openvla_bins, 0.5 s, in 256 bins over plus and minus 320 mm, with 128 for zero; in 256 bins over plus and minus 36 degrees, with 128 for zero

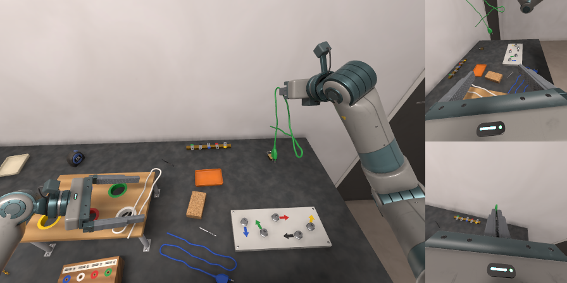R 241 -169 637, -13 -20 97, 99 -11 11, 4. L -227 169 572, 85 7 52, 36 64 -68, 128. Base. Head -3 43. Camera 760, 0 -73 -68

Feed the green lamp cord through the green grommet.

128 123 116 132 129 128 0 128 128 128 128 128 128 255 128 128 128 128 128
